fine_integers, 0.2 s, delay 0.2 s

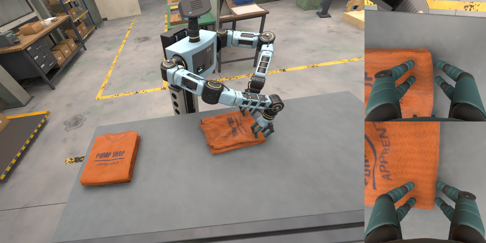R 562 -58 834, -8 -10 -99, 62 77 -12, 40, tips 18 -28 131, 19 28 131, -19 28 131, -19 -28 131. L 417 57 834, -8 -10 -99, 60 79 -13, 41, tips 19 28 131, 19 -28 131, -19 -28 131, -19 29 131. Base. Camera 757 -748 1635, -55 43 -71, 71 69 -13
56206,-5777,83369,-10289,-29163,1817,3989,1846,-2812,13085,1857,2797,13097,-1857,2786,13120,-1857,-2760,13108,41705,5681,83400,-9959,-29277,1823,4052,1861,2838,13134,1857,-2834,13105,-1857,-2850,13104,-1857,2859,13088,0,0,0

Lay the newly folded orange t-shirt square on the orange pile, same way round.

56206,-5730,81833,-10401,-29119,1808,3986,1892,-2822,13097,1857,2773,13129,-1857,2805,13126,-1857,-2798,13114,41616,5649,81885,-9842,-29314,1841,4018,1861,2898,13129,1857,-2878,13101,-1857,-2846,13102,-1857,2878,13085,-16,-14,2
